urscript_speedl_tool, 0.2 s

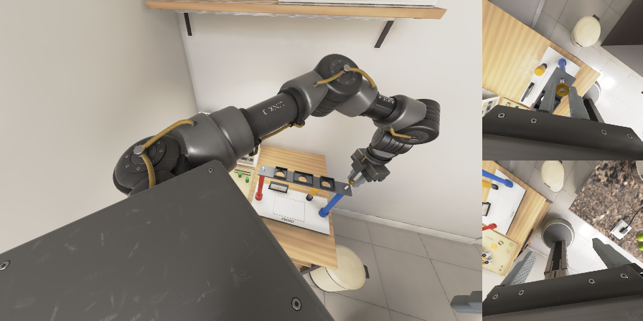R 340 298 -53, 0 100 0, 53 0 -85, 110. L 427 508 346, 1 100 0, 6 0 -100, 25. Base. Head 58 49. Camera 834, 0 75 66, 100 0 0

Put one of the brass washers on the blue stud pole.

speedl(in_tool([0.000, 0.000, 0.000, 0.00, 0.00, 0.00]), a=5) # right
rq_move(0) # right
speedl(in_tool([-0.005, 0.000, 0.066, 0.00, -0.04, 0.00]), a=5) # left
rq_move(254) # left
set_base([0.000, 0.000, 0.00])
set_head([0.00, 0.00])
